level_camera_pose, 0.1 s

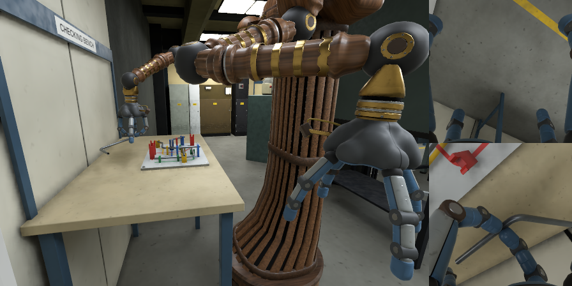R -423 232 1059, -3 100 0, -96 -3 -29, 2, tips 0 -10 161, 140 0 161, 0 11 161, -141 0 162. L 247 225 333, -8 100 -2, 4 3 100, 195, tips 0 110 179, 110 0 179, 0 -110 179, -110 0 179. Base. Camera 344, 0 24 97, 100 0 0
R394558515497600500404497471002t500500500i500500500m500500500r500500500 L562556333492600498504503600195t500500500i500500500m500500500r500500500 B500500500

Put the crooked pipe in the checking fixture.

R406554519494600501402494481000t500513488m500479481r494500494 L562556333491600497504503600195
